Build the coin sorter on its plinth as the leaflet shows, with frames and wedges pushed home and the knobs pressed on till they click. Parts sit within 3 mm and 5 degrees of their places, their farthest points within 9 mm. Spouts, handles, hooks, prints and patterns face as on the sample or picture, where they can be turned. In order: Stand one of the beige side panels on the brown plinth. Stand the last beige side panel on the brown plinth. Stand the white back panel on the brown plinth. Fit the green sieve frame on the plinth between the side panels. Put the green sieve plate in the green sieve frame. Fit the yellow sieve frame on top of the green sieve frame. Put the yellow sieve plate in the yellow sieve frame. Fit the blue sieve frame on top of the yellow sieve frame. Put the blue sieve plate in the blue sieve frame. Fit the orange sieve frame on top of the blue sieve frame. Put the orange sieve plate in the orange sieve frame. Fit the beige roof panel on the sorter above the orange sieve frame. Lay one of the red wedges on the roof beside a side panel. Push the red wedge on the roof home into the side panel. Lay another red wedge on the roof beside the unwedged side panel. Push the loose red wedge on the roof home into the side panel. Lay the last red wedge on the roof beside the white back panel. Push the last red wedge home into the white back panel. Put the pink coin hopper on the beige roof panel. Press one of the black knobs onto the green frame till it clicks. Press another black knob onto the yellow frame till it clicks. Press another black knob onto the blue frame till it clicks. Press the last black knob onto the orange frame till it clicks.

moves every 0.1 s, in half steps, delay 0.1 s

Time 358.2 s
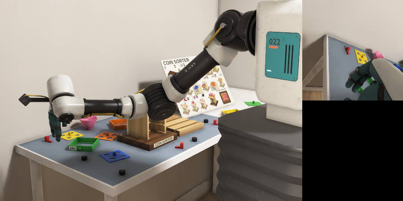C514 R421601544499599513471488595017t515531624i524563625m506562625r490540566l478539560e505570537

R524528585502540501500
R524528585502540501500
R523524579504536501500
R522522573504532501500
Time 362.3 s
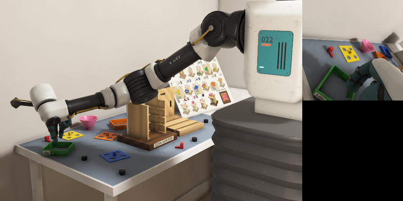C514 R415610563502599515508485599017t515531624i524563625m506562625r490540566l478539560e491561551

hold
hold
hold
hold
hold
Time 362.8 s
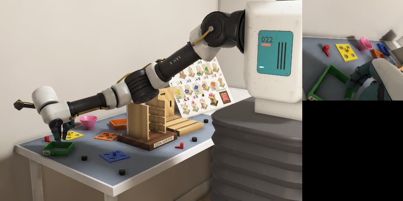C514 R416611566503599516511484598017t515531624i524563625m506562625r490540566l478539560e491561552

R501496498
hold
hold
R504496499
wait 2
R501486506500502502500
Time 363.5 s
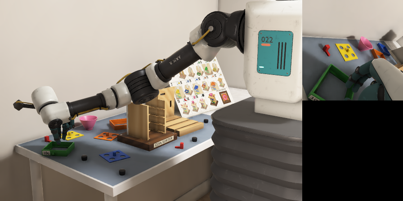C514 R416611565503599516511484598017t515531624i524563625m506562625r490540566l478539560e491561552

R499476513
R498472517
R497476515498500500500
R500482508
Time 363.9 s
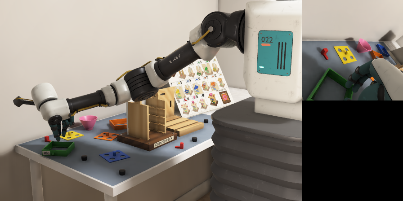C514 R415608567503599516512484598017t515531624i524563625m506562625r490540566l478539560e491559554

R501490504
hold
hold
hold
B503500500
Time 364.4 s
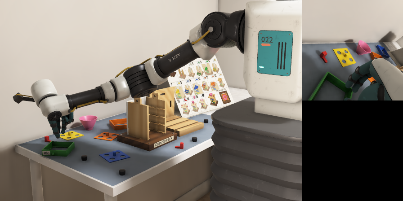C514 R415607569503599515512485598017t515531624i524563625m506562625r490540566l478539560e490557556

B513501500
B524502500
B529502500
B525501501
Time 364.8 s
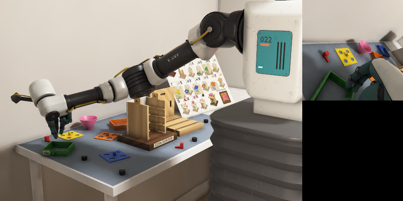C514 R412606566502599515512485598017t515531624i524563625m506562625r490540566l478539560e487557551

B515501501
hold
hold
hold
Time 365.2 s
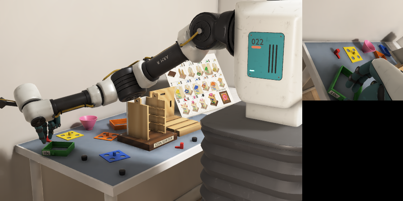C514 R406607557503599515511484598017t515531624i524563625m506562625r490540566l478539560e483557546

hold
hold
hold
hold
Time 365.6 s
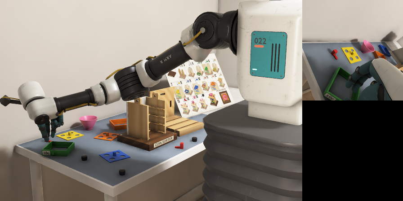C514 R408607559503599515511485598017t515531624i524563625m506562625r490540566l478539560e483557546

hold
hold
R506504507
R505514511
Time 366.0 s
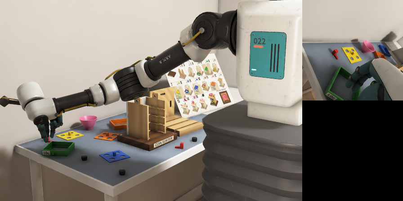C514 R407607558503599515511485598017t515531624i524563625m506562625r490540566l478539560e483557545

R503520514500502500500
R503516512
R504508507
hold
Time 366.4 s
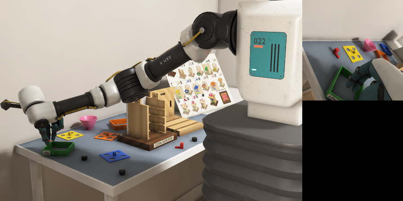C514 R407611561503599515512485598017t515531624i524563625m506562625r490540566l478539560e483558545

hold
hold
R502510500
R502524500
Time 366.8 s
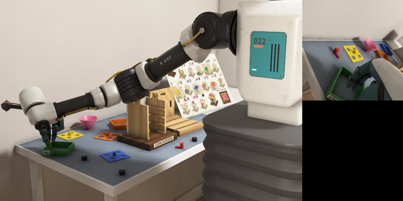C514 R407612562503599515512485598017t515531624i524563625m506562625r490540566l478539560e483559544

R503532497
R501530498
R504528499
R504522499
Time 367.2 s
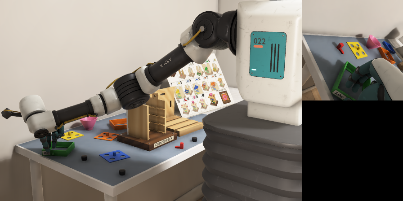C514 R407619561503599515512485598017t515531624i524563625m506562625r490540566l478539560e484562540

R504512499
hold
hold
Rt500505500i500495500m500495500
hold
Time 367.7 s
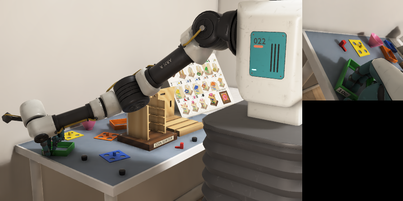C514 R407621561503599515512485598017t515531624i524563625m506562625r490540566l478539560e484564537

Rt500505500i500495500m500495500
Rt500505500i500495500m500495500
Rt500504500i500495500m500495500
Rt500504500i499494500m500495500
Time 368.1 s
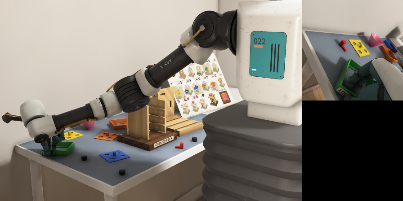C514 R407621561503599515512485598006t515536624i524557626m506557625r490540566l478539560e484564537

Rt500502500m500499500
Rt501505498i499498499m500498499r500500499
Rt501510497i499497498m500497498r500500497l501500498
Rt502513495i499496497m500495497
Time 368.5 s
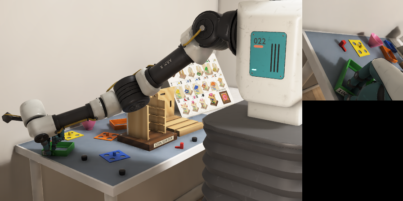C514 R407621561503599515512485598001t515537625i524553626m506554626r490540566l478539560e484564537

Rt501511496r500500497l501501497
Rt501511496i499494498m499494497r500500497l501500497
R504488499
R504472499r500500497l500500498
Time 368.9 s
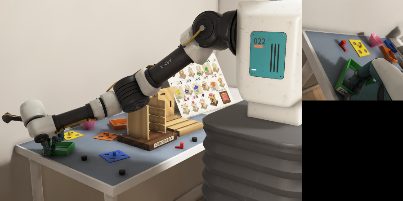C514 R407621561503599515512485598000t515539624i524554625m507554625r490540562l479539556e484564537

R504456499r500500497l500500498
R503448497500496500500
R507454486500490498500r500501497l500501498
R512470472499484496500
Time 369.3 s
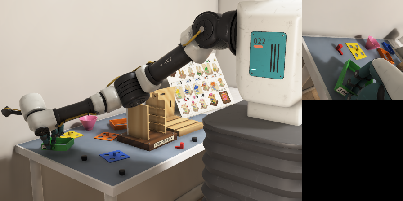C514 R407614561503599515510485598000t515539624i524554625m506554625r490540559l479539554e484559545

R514484457499476494500
R518488446498470492500r499501499l500501499
R520488440498466490500
R522488437498464490500
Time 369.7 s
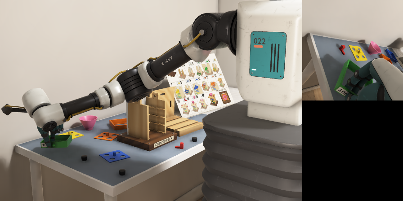C514 R410611553504599515495485599000t515539624i524554625m506554625r490541557l478540552e486559549

R526490436498462490500r500502499l500501499
R530494437496464493500
R534496436496464493500
R536496434496464493500
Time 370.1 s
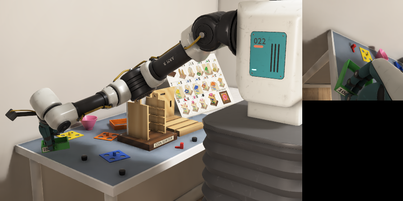C514 R415610540506599515469488594000t515539624i524554625m506554625r490543556l478542551e489558553

R538496435496464493500
R540496435494462493500
R544496434494462493500
R548494435495464495500
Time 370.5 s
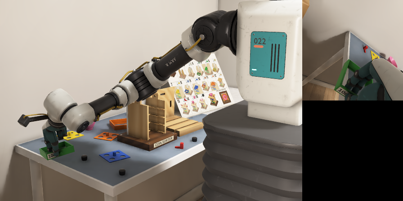C514 R422610527507599514445492583000t515539624i524554625m506554625r490543556l478542551e492559555

R553494436495464495500
R553494436495464497500
R556494435495462497500
R559494437496462499500
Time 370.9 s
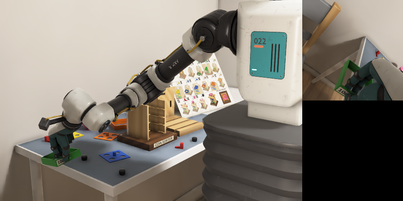C514 R433609513507599512423497564000t515539624i524554625m506554625r490543556l478542551e499566556

R563494438494462499500
R566494441494464501500
R567490445493464504500
R569490446493464506500
